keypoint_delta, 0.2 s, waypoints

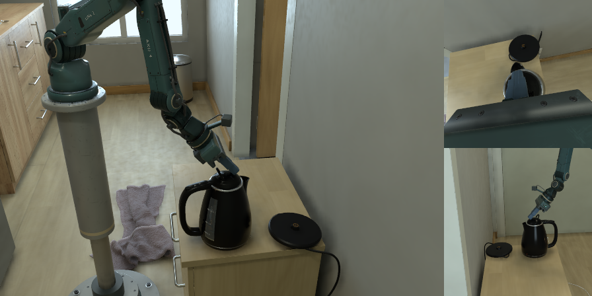R 34 570 937, 64 76 12, 19 0 -98, 0. Camera 793, 0 48 88, 100 -1 0

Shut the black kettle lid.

R499503500498502500498502500
